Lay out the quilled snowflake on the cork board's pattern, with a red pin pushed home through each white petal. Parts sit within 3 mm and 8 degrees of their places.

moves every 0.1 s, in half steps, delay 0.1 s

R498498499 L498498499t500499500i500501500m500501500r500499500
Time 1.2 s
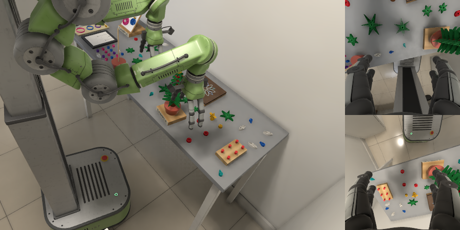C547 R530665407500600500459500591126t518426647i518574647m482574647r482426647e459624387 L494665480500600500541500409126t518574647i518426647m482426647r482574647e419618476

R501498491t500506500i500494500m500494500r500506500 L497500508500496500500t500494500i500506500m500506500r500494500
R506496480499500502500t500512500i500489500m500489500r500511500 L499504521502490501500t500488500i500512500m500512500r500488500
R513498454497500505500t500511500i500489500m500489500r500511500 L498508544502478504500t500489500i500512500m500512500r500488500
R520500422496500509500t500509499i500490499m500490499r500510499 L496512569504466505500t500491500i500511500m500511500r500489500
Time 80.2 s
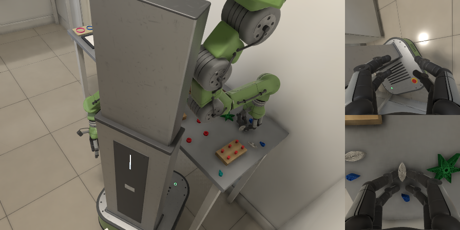C547 R610713439500600500439500579015t518484646i518515646m482514645r482486645e543650400 L438781433509591459456541580050t518533647i518467647m482467647r482533647e470658449

Rr500501500
hold
hold
R498502501
hold
R500502500
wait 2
R500490500
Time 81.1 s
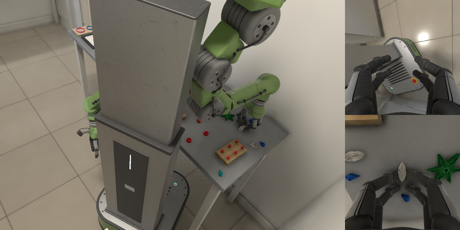C547 R610713439500600500439500579014t518484646i518515646m482513645r482487645e543650400 L438781433509591459456541580050t518533647i518467647m482467647r482533647e470658449

R501478502500502500500
R498472507500504500500t500502499
R496472516500506500500
R490472538501516502500i500498499
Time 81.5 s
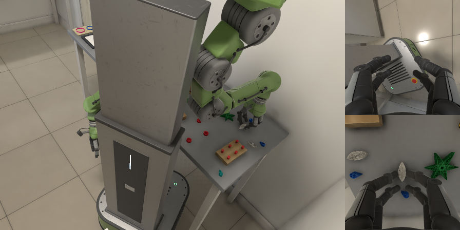C547 R609709440500600500441501581014t518485646i518515646m482513645r482487645e544649400 L438781433509591459456541580050t518533647i518467647m482467647r482533647e470658449

R483476563501528502500t500501500
R472476581500542500500
R463478588500552500500i500498500
R453482589502556501500
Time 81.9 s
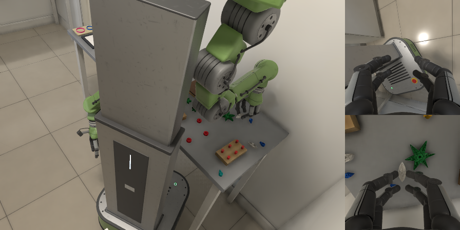C547 R606704451500600499458501591014t518485646i518515646m482513645r482487645e549650401 L438781433509591459456541580050t518533647i518467647m482467647r482533647e470658449

R446486587502558501500
R439490584502558501500m500499500
R433494586502556501500
R433500584502548501500
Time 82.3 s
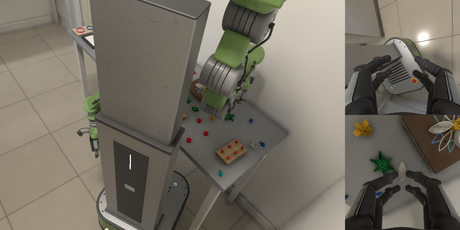C547 R595701470500600500498500600014t518485646i518514646m482513645r482487645e555652406 L438781433509591459456541580050t518533647i518467647m482467647r482533647e470658449

R438504579501540502500
R451506562501530502500
R467508543502520499500
R483514522
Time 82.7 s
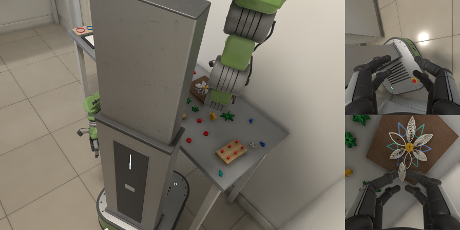C547 R582701487500600499528501596014t518485646i518514646m482513645r482487645e558653415 L438781433509591459456541580050t518533647i518467647m482467647r482533647e470658449

R495516506502502501500
R500510500
hold
hold
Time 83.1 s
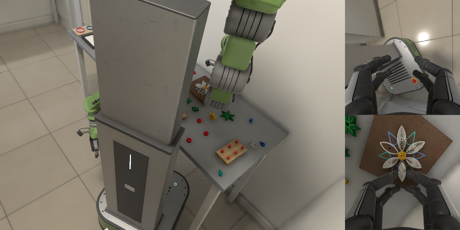C547 R579704490500600500532500595014t518485646i518514646m482512645r482487645e558653417 L438781433509591459456541580050t518533647i518467647m482467647r482533647e470658449

hold
hold
Ri500498499
R501498498
hold
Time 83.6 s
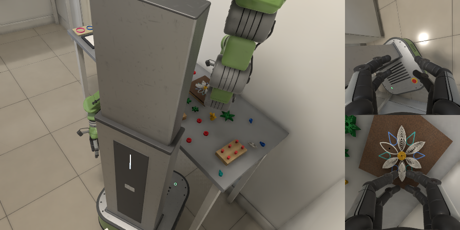C547 R579704490500600500532500595013t518485646i518514646m482512645r482487645e558653417 L438781433509591459456541580050t518533647i518467647m482467647r482533647e470658449

hold
hold
R499506498
R500512500
R498516501
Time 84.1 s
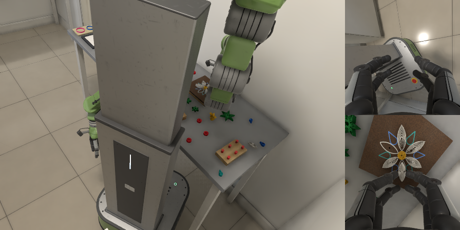C547 R580705490500600500532500595013t518485646i518514646m482512645r482487645e558653416 L438781433509591459456541580050t518533647i518467647m482467647r482533647e470658449

R496514499500498500500
R498508499
hold
hold
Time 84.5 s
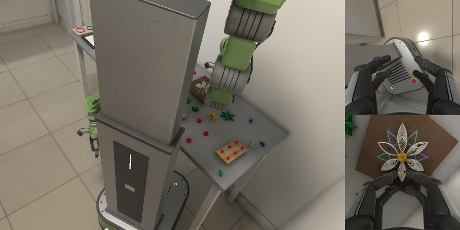C547 R579707490500600500531500595013t518485646i518514646m482512645r482487645e558654416 L438781433509591459456541580050t518533647i518467647m482467647r482533647e470658449

hold
Rt500501500i500499500
Rt500499500i500499500
Ri500501500m500501500r500499500
Rt500498500i500502500m500502500r500498500
Rt500498500m500503500r500497500
